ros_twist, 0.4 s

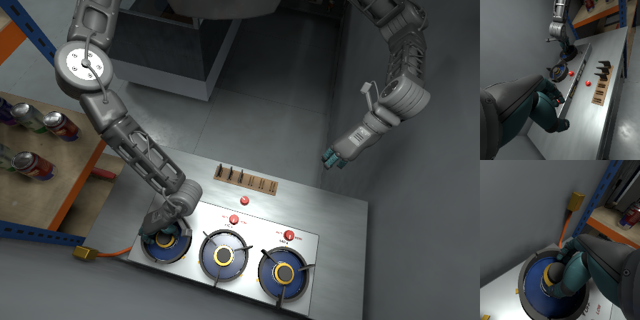R 642 -234 132, 26 3 -97, 4 -100 -1, 60, tips 15 9 125, 24 82 125, 6 86 125, -10 41 64. L 486 286 313, 3 7 -100, -52 85 5, 36, tips 15 -22 124, 24 -72 126, 7 -72 126, -10 -40 66. Base. Camera 744 -35 917, -41 7 -91, 8 100 4

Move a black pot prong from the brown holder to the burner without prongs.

right_twist: {linear: {x: 0.000, y: 0.000, z: 0.007}, angular: {x: 0.00, y: 0.00, z: 0.00}}
right_gripper: {position: 0.046}
right_thumb: {thumb_x: 0.001, thumb_y: 0.025, thumb_z: 0.000}
right_index: {index_x: 0.000, index_y: -0.027, index_z: 0.000}
right_middle: {middle_x: 0.000, middle_y: -0.023, middle_z: 0.000}
right_ring: {ring_x: 0.000, ring_y: 0.000, ring_z: 0.000}
left_twist: {linear: {x: 0.000, y: 0.000, z: 0.000}, angular: {x: 0.00, y: 0.00, z: 0.00}}
left_gripper: {position: 0.035}
left_thumb: {thumb_x: 0.000, thumb_y: 0.000, thumb_z: 0.000}
left_index: {index_x: 0.000, index_y: 0.000, index_z: 0.000}
left_middle: {middle_x: 0.000, middle_y: 0.000, middle_z: 0.000}
left_ring: {ring_x: 0.000, ring_y: 0.000, ring_z: 0.000}
cmd_vel: {linear: {x: 0.000, y: 0.000}, angular: {z: 0.000}}
